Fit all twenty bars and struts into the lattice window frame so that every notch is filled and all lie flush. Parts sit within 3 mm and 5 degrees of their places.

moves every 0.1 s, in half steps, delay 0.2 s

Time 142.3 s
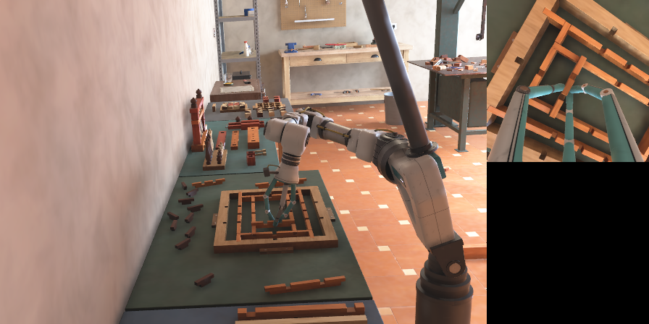C517 R516671628473596496499504600005t500487698i504506697m496506697e554610717

R503502499
R503492499
R503482499
R503470499
R502464496
R502466496
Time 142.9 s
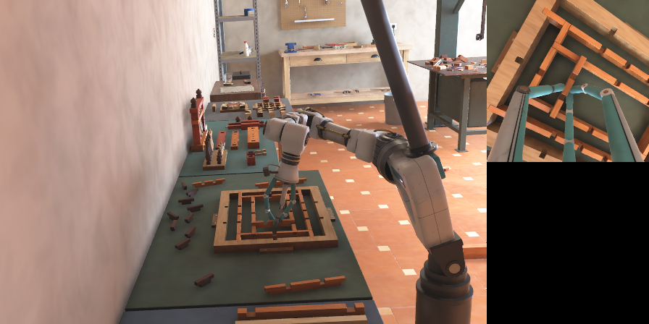C517 R516669628473596496499504600006t500487698i504506697m496506697e554609717

R502476496
hold
hold
hold
hold
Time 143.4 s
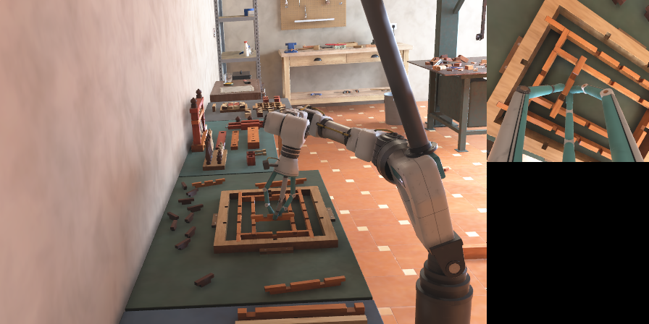C517 R516664628473596496499504600006t500487698i504506697m496506697e554607716

R504508497500502500500
R505516498500504500500
R505520498
R503518499502504501500
R501512498
R499508497
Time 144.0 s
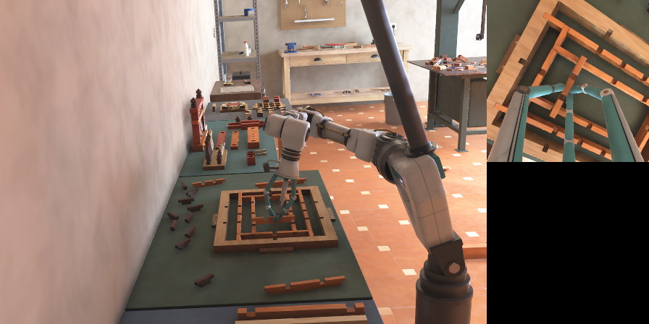C517 R517667628473596497501504600006t500487698i504506697m496506697e554608716

R499504497
R498504499
R499504497
R501508498
R501508498
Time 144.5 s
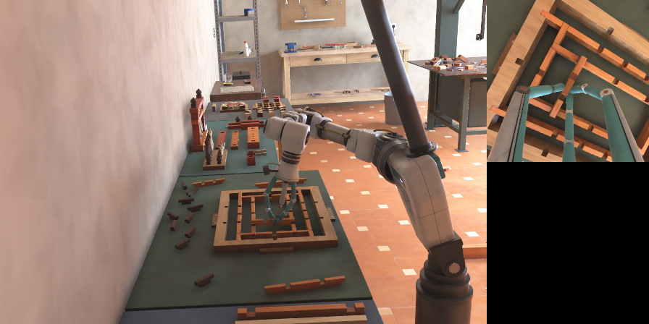C517 R516669628473596498502503600006t500487698i504506697m496506697e553609716

R501508498
R502504496
R503502495
R504500493
R502500492
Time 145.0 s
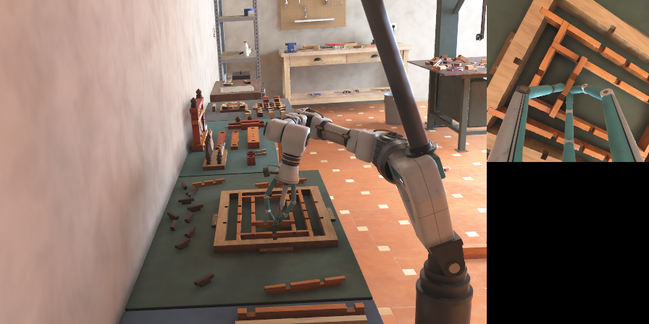C517 R516671628473596498502503600006t500487698i504506697m496506697e553610716

hold
R500498496
R498498499
hold
R499500502
R501500503500500500500
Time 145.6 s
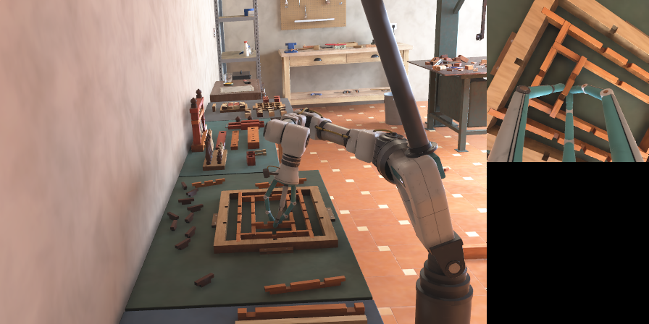C517 R516671628473596498502503600006t500487698i503506697m496507697e552610716

R502502501e511500510
R503504499
R503506499
R501506498
R501506498
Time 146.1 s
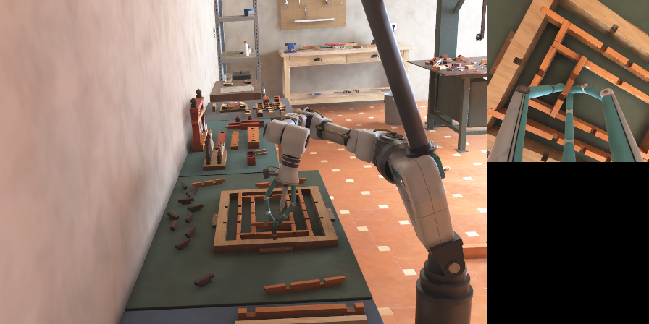C517 R516672628473596497502503600006t500487698i504506697m496506697e553609716

hold
hold
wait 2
Rt500511496i490492495m510492495
Rt500499500i500500501m500500501
Ri501500500m499500500
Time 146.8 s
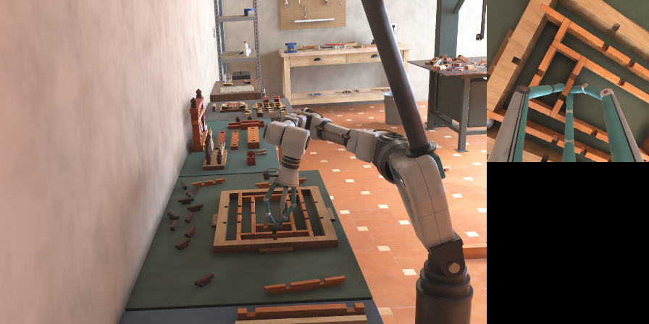C517 R516673628473596497502503600006t500487698i504506697m496506697e553610716

Rt500499500i501501500m499501500
Rt500499500i501501499m499501499
Rt500498500i502501500m498501500
Rt500494501i508502501m492502501
Rt500494501i509502502m491502502
Rt500497501i509502502m492501502
Ri505501501m495501501
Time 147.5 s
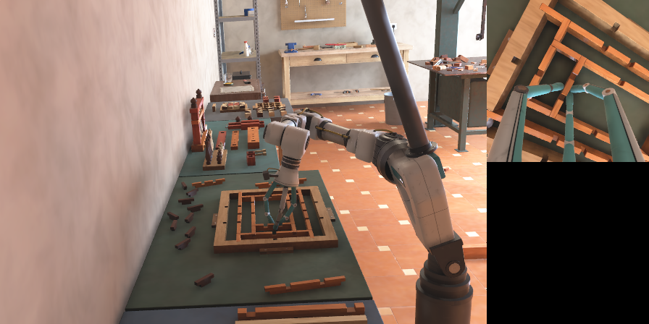C517 R516673628473596497502503600018t500481699i510509698m490509698e553610716

Rt500501500
Rm498500500
Ri501500500
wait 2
R503496499500498500500t500499500i501500500m499501500
R502492501
R502476501
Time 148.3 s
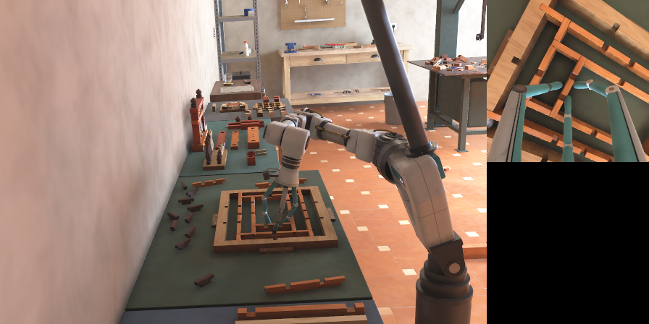C517 R516673628473596497502503600028t500479699i518510700m482510699e553610716

R501458503500498500500
R496440512
R486430527503498499500
R471440557505496498500
R455458585506494496500
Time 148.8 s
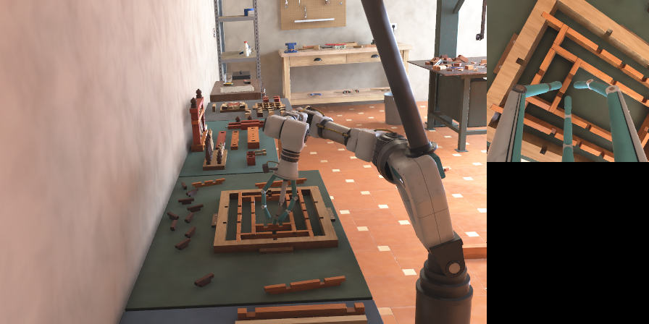C517 R515665630473596497500503600030t500478699i518510700m481511699e555607717

R444478606506492496500e566514547
R438488617506492496500e567516545
R437494618507492499500e561514538
R437496618507492499500
R437498618508492497500
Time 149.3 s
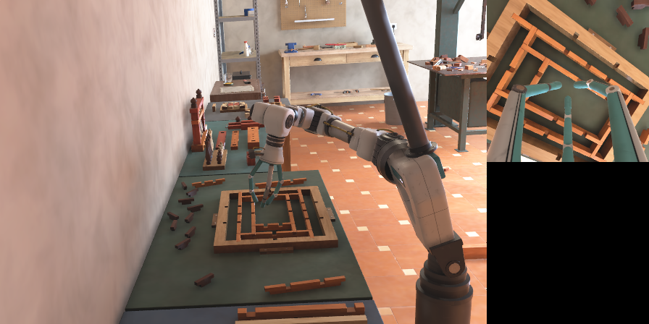C517 R504659651476597500495499600030t500478699i518510700m481511699e566609725

R437498618508492497500
R438498617508492497500
R437496618508492497500
R438496617508492497500
R437498618508492497500
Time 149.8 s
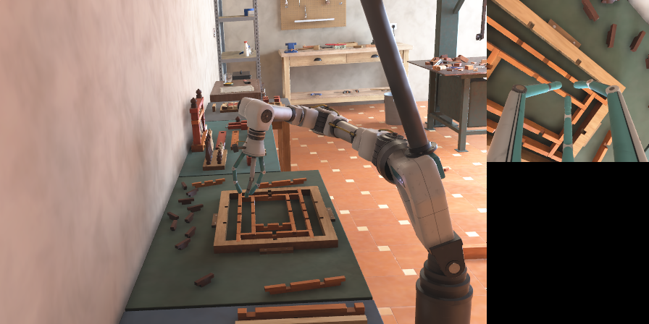C517 R492659674478598502490495599030t500478699i518510700m481511699e572611729

R438498617508492497500e496498498
R438496617508492497500e489496495
R438496617508492497500e482494491
R437496618508492497500e473498486
R437498618508492497500e471494483
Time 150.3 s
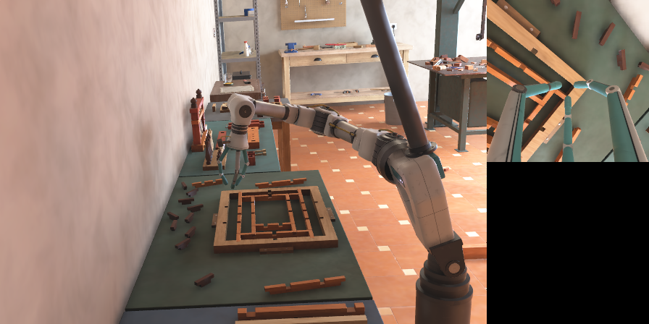C517 R479659699481598506483491598030t500478699i518510700m481511699e573611729

R437496618508494497500
R438496617508492497500
R438496617508492497500
R440500613508492497500
R443504608507494499500
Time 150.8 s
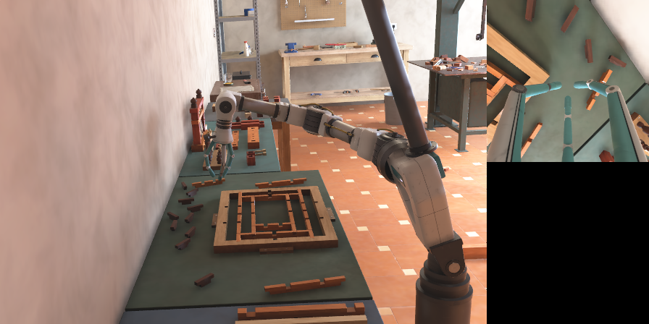C517 R465659725483598509478488597030t500478699i518510700m481511699e566610725

R453514593507494499500
R462524575507494499500
R475532548
R487532525
R497520510
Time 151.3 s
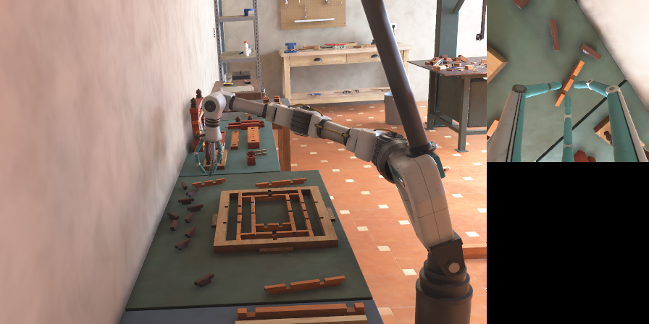C517 R455663745485598511472485595030t500478699i518510700m481511699e553607715

R502508501
hold
R502498496
hold
hold
hold
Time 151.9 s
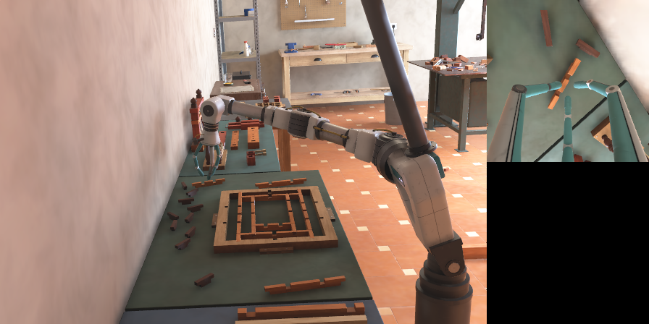C517 R453666748485598513472483595030t500478699i518510700m481511699e550609714

R506512496500502500500t500499500i502501500m499501500
R507528495500504500500
R506540496t500499500i501501500
R505536496
R504524497
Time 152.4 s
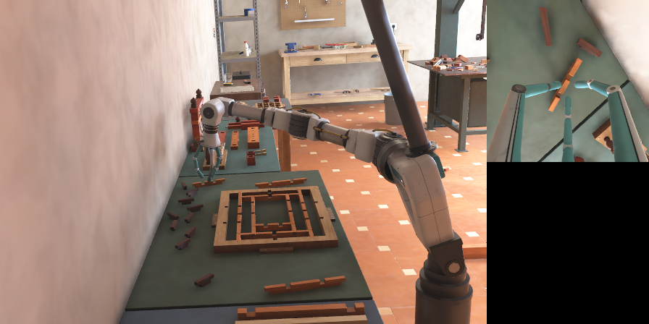C517 R453670748485598513473483595032t500478699i520511700m481512700e551610714

hold
hold
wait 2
Rt500505500i495497500m505497500
Rt500511500i490494500m510494500
Rt500512500i489494500m510494500
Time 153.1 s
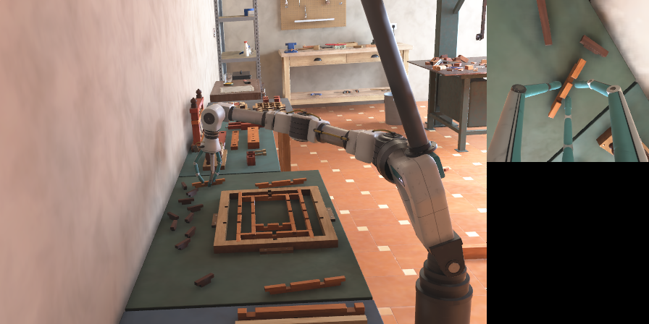C517 R453674748485598513474483595033t500477699i520512700m481512700e551613715

Rt500503499i495497498m504497498
Rt500509496i488492494m511492494
Rt500518492i479487489m521487489
Rt500523490i477485488m524485488
Ri484486491m517486491
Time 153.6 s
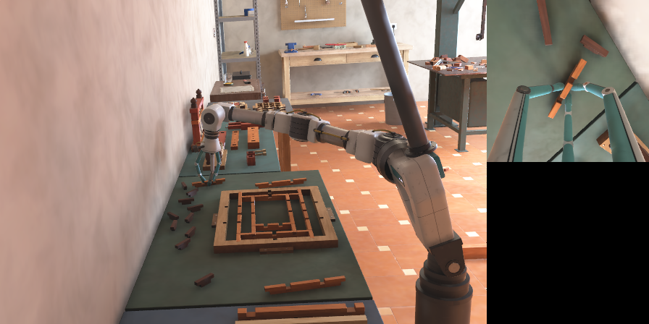C517 R453674748485598513474483595009t500486699i507506697m493506697e551613715

Rt500523491i484484491m517484491
Rt500522492i484483491
R505486496t500521492i484482491m516483491
R505468496
R509444491
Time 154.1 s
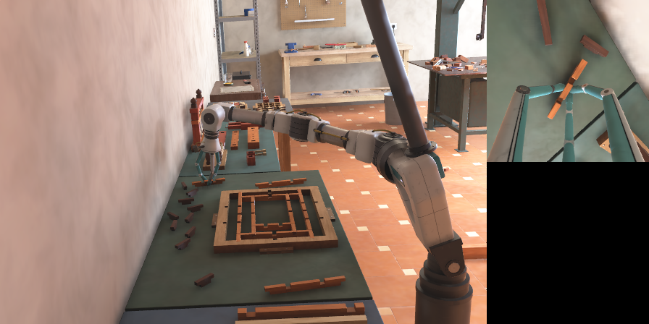C517 R453674748485598513474483595006t500487698i504506696m496506696e551613715

R515424483499502502500t500522492i485482491m515482491
R533422461497504501500
R560436436494508499500i486481491
R580460413492510498500
R592480399491512500500t500523491i487481491m514482492
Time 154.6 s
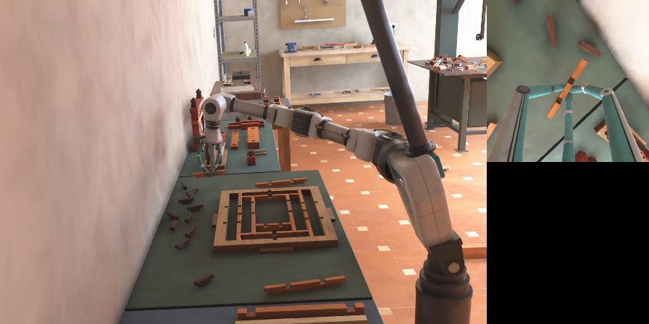C517 R458661743485598512476484596006t500486698i504505697m495505696e556608718

R595492393489512499500
R596496392489512499500
R596498392488512496500
R596498392488512496500i488481492m512482492
R596498392488512496500
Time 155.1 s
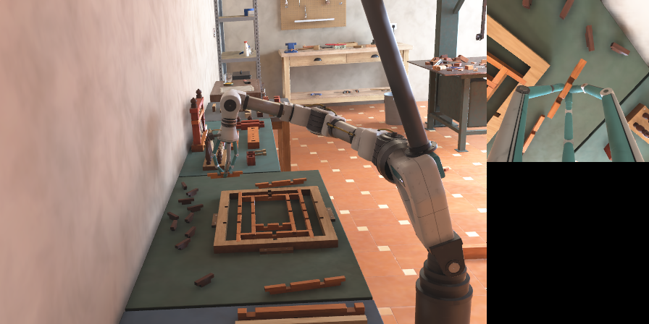C517 R474659724485599508483489598005t500486698i504505697m496505697e570611727

R596498392488512496500e550506521
R596498392490512497500
R596498392490512497500t500524490i489481492m511482492
R595500393490512497500
R591500396488512496500
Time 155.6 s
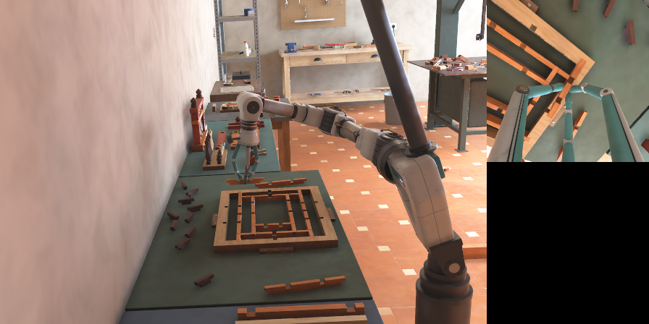C517 R494659701487599503492496600005t500486698i504505697m495505697e581613733

R585506404488510496500t500525490i490481492m510482492
R573514418491508495500
R557522437493506496500
R537530458i491481493m509481493
R521526477
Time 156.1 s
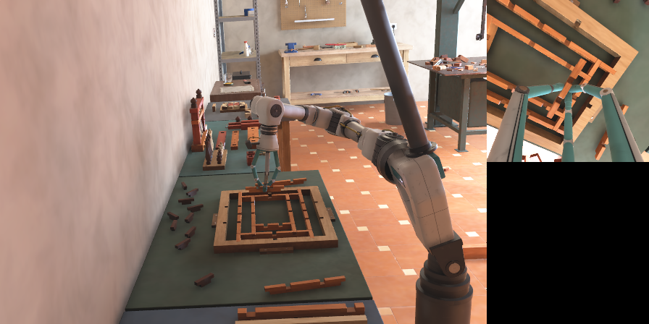C517 R512661680488599497499503600005t500485698i504504697m495504697e588615735

R508516488498502499500
Rt500526490i492480493m508481493
hold
hold
hold
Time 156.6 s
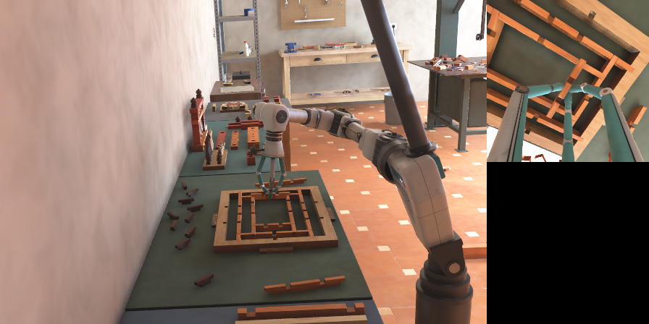C517 R515665678489599496501504600005t500485698i504504697m495504697e589616735

R501500503502498501500
R499502506504496502500
R497508505
R498510504
R499514502
R502512501
R503510499
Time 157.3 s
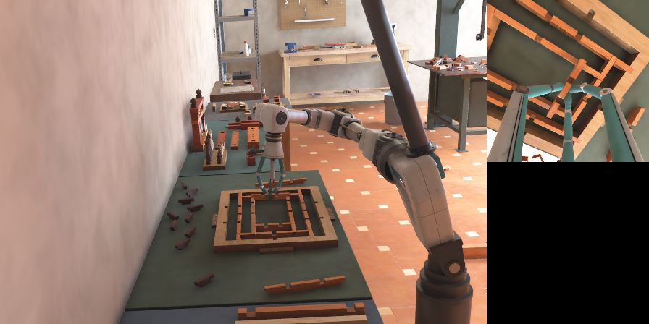C517 R514667679489599497499503600005t500485698i504504697m495504697e589616735

R505506498
R505504498
R505504498
R505506498
R503506499t500524491i479487489m521487489
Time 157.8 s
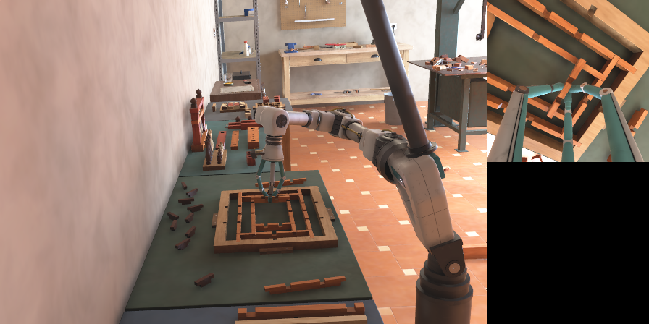C517 R514669679488599497499503600005t500485698i505504697m495504697e590617735

R501506498
R499504497
R498502495
Rt500522492i480484489m520485489
R499500493
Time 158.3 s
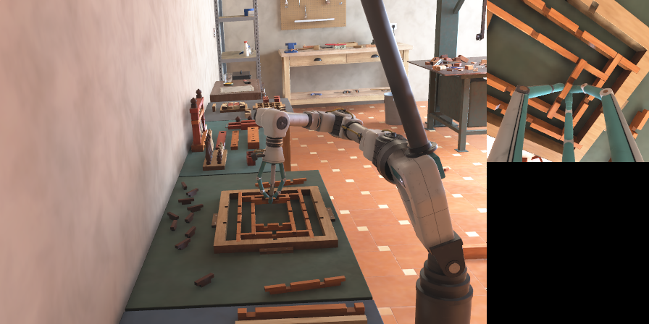C517 R515671679489599497499503600005t500486698i504505697m496505697e591617736

R499500493i480485489m520486489
R501498494t500523492
R504498497
Rt500522492
R504500500
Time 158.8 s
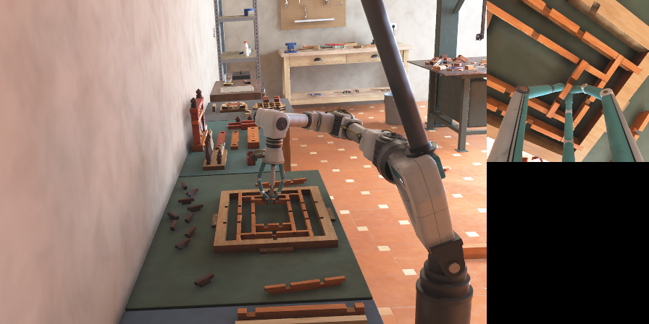C517 R514671678489599497499503600005t500486698i503506697m495505697e590617735

R504500502
R503500504
R499502502
R498502499
R500504496
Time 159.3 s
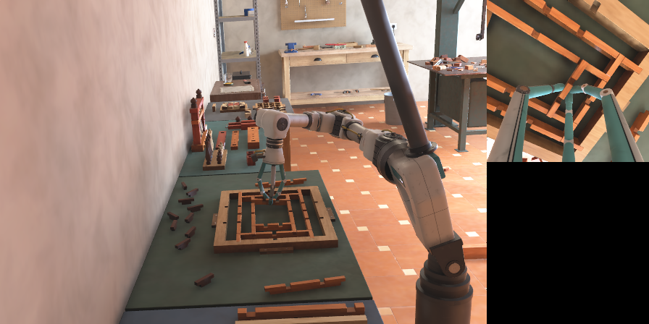C517 R515672679488599497499503600005t500487698i503506697m495505697e591617736

R500506496i481485489
R502506496
R502506496
hold
hold
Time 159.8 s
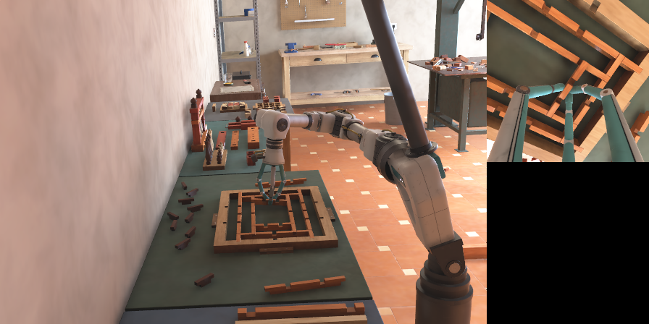C517 R515672679488599497499503600006t500487698i503506697m495506697e591617736

R502496496
R502486496
R502474496
R502464496
R501460498
R501464498
R502476496
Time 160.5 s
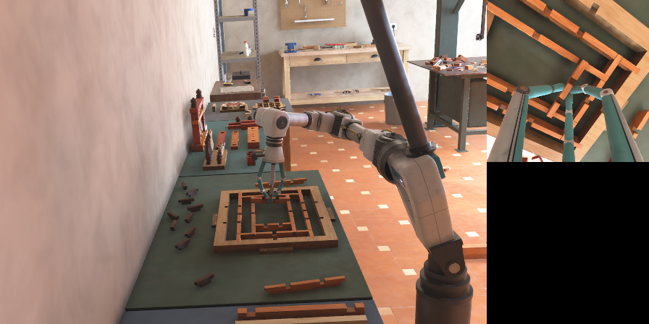C517 R515669679488599497499503600005t500487698i503506697m495506697e590617735

R504486497
hold
hold
hold
R502506496501496498500
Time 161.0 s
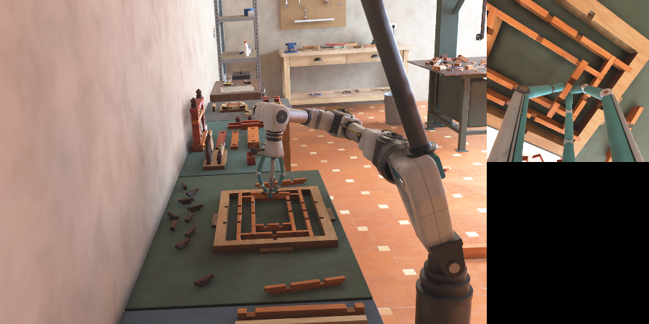C517 R515665679489599497499503600005t500487698i503506697m495506697e589616735

R502514496501492494500
R502520496e495496497
R501518498e502500501
R501510498e505500503
R500506500
R496504498
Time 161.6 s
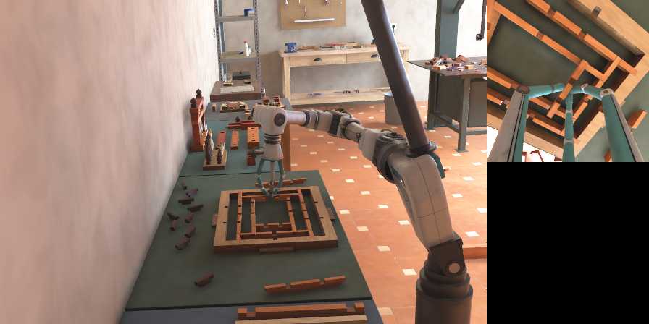C517 R515668678492600497496503600005t500487698i503506697m495506697e588616735

R496502498
R499504497
R501508498
R501508498
R503506499
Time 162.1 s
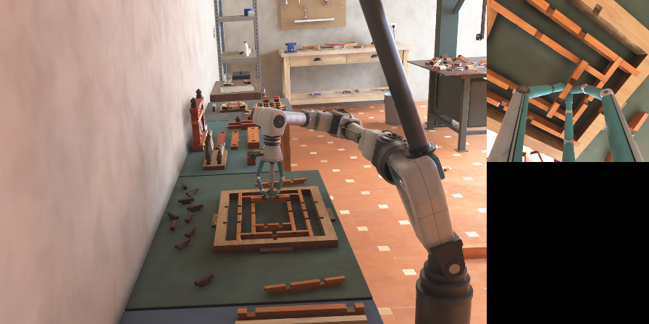C517 R514670678492600497496503600005t500487698i503506697m495506697e588616735

R502504496
R503502495
R504500493
R502498492
hold
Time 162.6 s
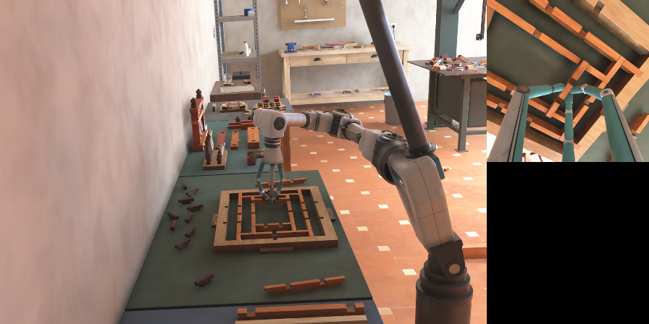C517 R514671678491600497496503600005t500487698i503506697m495506697e589616735

R500496496
R498498499
R497498501
R499500502
R501500503
